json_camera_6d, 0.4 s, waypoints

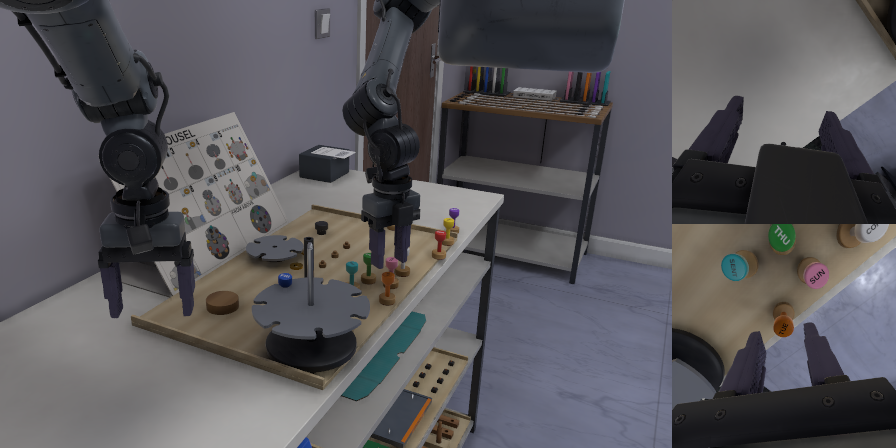R 97 60 1164, 0 92 38, 86 -19 47, 41. L -242 106 839, -1 92 38, 100 -2 7, 82. Base. Camera 1420, 0 -92 -38
{"right": {"position": [0.097, 0.060, 1.164], "rotation": [-0.502, -0.332, 0.799, 0.865, -0.188, 0.466], "gripper": 0.041}, "left": {"position": [-0.242, 0.106, 0.839], "rotation": [-0.072, -0.381, 0.922, 0.997, -0.019, 0.070], "gripper": 0.082}, "base": [0.000, 0.000, 0.000]}

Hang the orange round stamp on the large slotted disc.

{"right": {"position": [0.096, 0.093, 1.177], "rotation": [-0.502, -0.332, 0.799, 0.865, -0.188, 0.466], "gripper": 0.041}, "left": {"position": [-0.242, 0.106, 0.839], "rotation": [-0.070, -0.380, 0.922, 0.997, -0.019, 0.068], "gripper": 0.082}, "base": [0.000, 0.000, 0.000]}
